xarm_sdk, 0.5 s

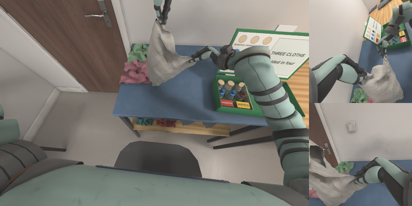R 520 -111 1034, 11 81 -58, 99 -13 1, 0, tips 10 35 105, 19 41 105, 1 41 107. L 525 24 1172, 0 0 -100, -67 74 0, 0, tips 14 -36 104, 18 -42 106, 3 -39 105. Base. Head 6 54. Camera 133 7 1341, 46 6 -88, 10 -99 -1
right.set_servo_cartesian([519.8, -111.0, 1033.7, 178.9, -54.5, 83.5])
right.set_gripper_position(0)
right.move_thumb(10.4, 35.4, 105.4)
right.move_index(18.9, 41.0, 105.1)
right.move_middle(1.3, 41.4, 106.5)
left.set_servo_cartesian([525.3, 23.5, 1171.9, 179.8, -0.1, -137.6])
left.set_gripper_position(0)
left.move_thumb(13.6, -35.8, 104.0)
left.move_index(18.1, -42.3, 105.6)
left.move_middle(2.6, -38.7, 104.7)
base.move(0.0, 0.0, 0.0)
head.move(5.8, 54.4)

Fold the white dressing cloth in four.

right.set_servo_cartesian([528.0, -152.8, 1076.3, 179.4, -39.6, 86.3])
right.move_thumb(15.4, 62.2, 93.7)
right.move_index(15.3, 24.8, 96.7)
right.move_middle(4.5, 31.4, 101.2)
left.set_servo_cartesian([532.4, 37.0, 1148.0, 179.8, 0.1, -136.3])
left.move_thumb(15.6, -61.3, 91.2)
left.move_index(15.5, -22.6, 95.4)
left.move_middle(4.7, -31.1, 99.9)
base.move(0.0, 0.1, 0.0)
